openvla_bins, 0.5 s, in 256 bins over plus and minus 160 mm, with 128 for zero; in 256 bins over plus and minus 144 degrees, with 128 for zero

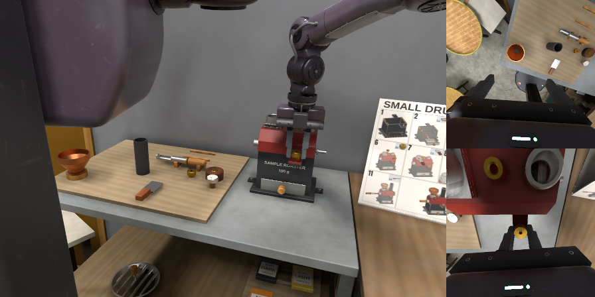R 186 11 787, -2 93 36, 97 10 -21, 26. L -414 -224 800, -2 93 36, 100 4 -5, 110. Base. Camera 439, 2 -93 -36

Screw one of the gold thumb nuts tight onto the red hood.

128 128 128 127 177 147 50 128 128 128 128 128 128 255 128 128 128
